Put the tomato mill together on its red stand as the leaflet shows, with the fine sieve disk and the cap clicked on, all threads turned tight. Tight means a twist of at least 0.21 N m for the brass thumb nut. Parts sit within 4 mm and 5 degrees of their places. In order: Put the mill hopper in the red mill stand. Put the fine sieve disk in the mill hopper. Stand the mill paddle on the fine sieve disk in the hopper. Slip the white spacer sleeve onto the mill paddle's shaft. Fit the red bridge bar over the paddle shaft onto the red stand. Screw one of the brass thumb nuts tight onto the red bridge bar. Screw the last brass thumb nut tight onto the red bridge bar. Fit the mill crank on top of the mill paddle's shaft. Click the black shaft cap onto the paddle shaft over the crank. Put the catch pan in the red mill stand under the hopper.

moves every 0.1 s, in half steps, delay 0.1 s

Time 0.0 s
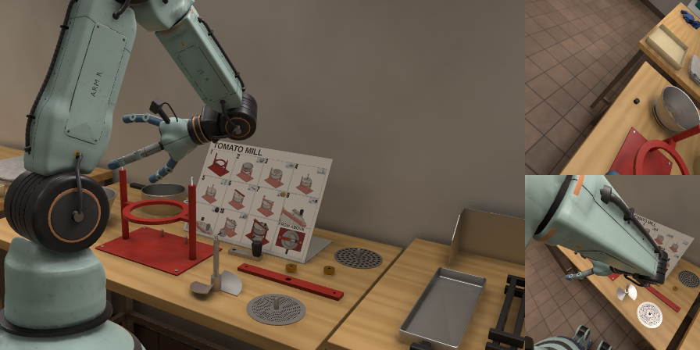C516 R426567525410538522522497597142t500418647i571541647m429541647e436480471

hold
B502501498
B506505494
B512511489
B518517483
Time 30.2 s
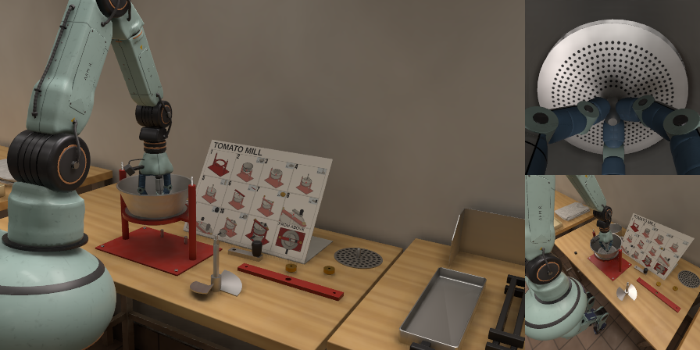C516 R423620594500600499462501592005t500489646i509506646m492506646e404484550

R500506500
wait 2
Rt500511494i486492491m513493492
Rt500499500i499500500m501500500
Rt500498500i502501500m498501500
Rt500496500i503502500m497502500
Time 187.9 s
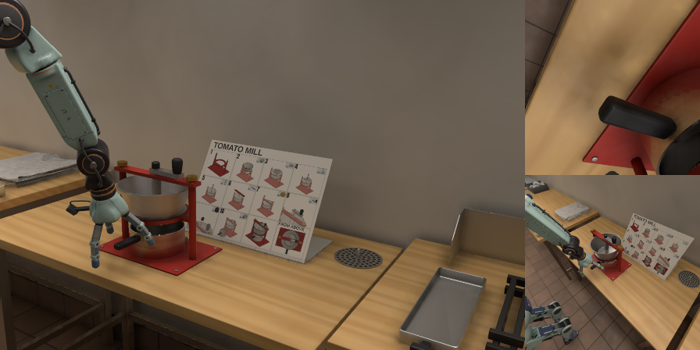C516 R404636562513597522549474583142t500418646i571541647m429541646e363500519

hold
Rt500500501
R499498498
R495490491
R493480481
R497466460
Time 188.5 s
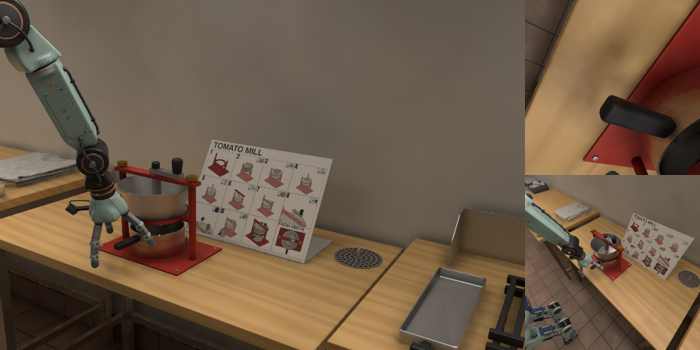C516 R404635562513597522549474583142t500418647i571541647m429541647e362499518

R507454442499500498500
R521452426498500497500
R535454415497500495500
R542456416496500493500
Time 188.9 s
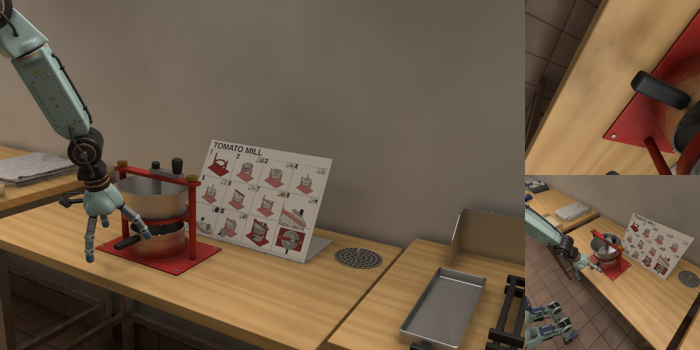C516 R405626550514596522548474583142t500418647i571541647m429541647e358492509

R539460422496500493500
R531470439495502496500
R522480459496502498500
R511492479
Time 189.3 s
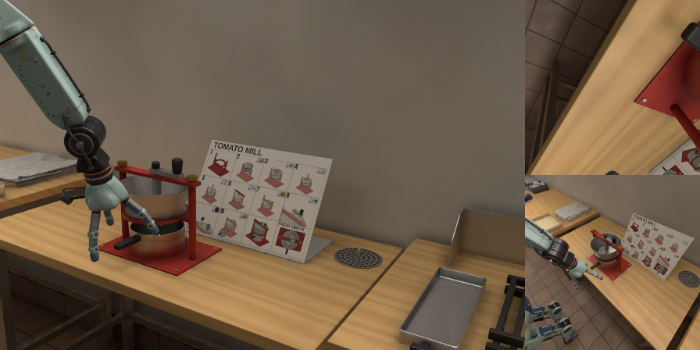C516 R413618534518596520548474584142t500418647i571541647m429541647e356486499

R503498493
hold
hold
hold
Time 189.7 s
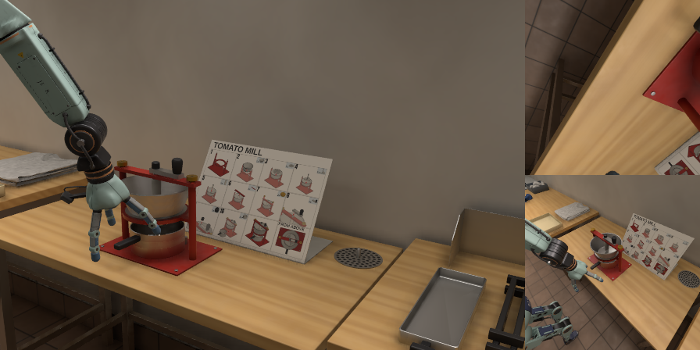C516 R415616531519596519548474584142t500418647i571541647m429541647e355486498

hold
hold
hold
hold
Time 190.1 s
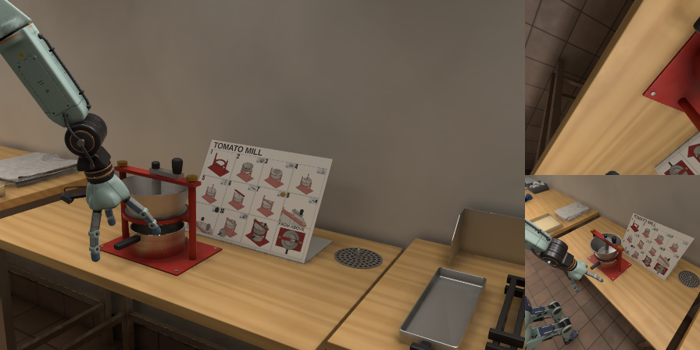C516 R415617531519596519548474584142t500418647i571541647m429541647e355486498

hold
hold
hold
hold
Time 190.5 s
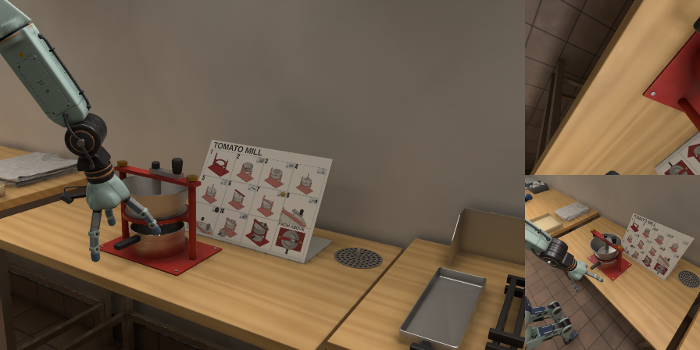C516 R415617531519596519548474584142t500418647i571541647m429541647e355486498

done
